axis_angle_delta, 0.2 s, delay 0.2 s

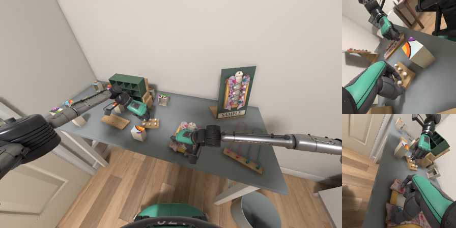R 394 -52 13, 4 0 -100, 60 80 2, 35, tips 15 13 110, 15 82 112, 7 43 75, -10 40 66, -21 39 59. L 565 158 27, 17 -14 -97, 36 93 -7, 8, tips 15 -30 125, 15 -63 126, 6 -44 75, -10 -40 66, -22 -39 60. Base. Head 0 41. Camera 119 1 538, 69 0 -72, 0 -100 0

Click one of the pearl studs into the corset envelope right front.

right position: -0.2 -0.3 -0.9; rotation: 0.65 0.52 -0.55 0.4; gripper: 4.0; thumb: 0.2 -0.5 0.2; index: 0.0 0.0 0.1; middle: 0.0 0.0 0.0; ring: 0.0 0.0 0.0; little: 0.0 0.0 0.0
left position: 0.1 -0.1 0.5; rotation: -0.08 1.00 0.00 0.1; gripper: 0.7; thumb: 0.1 -0.1 -0.1; index: 0.0 -0.1 0.0; middle: 0.0 0.1 0.0; ring: 0.1 0.0 0.0; little: 0.0 0.0 0.1
base: 0.0 0.0 0.0
